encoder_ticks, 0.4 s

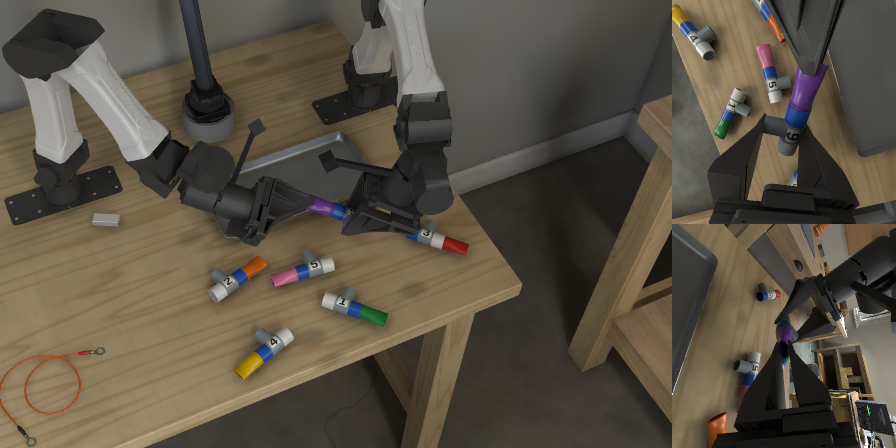R joints 38 3 140 -31 70 99, 345 43 929, 49 80 -36, 42 15 90, 11. L joints 16 24 86 68 67 76, 391 96 905, -7 -39 -92, -87 48 -13, 45. Camera 1245 -395 2139, -54 30 -78, 44 90 4
2476,2087,3644,1691,2849,3170,11,2228,2317,3032,2819,2809,2911,45

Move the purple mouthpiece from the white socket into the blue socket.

2484,2081,3609,1731,2865,2947,7,2226,2317,3033,2809,2808,2900,40
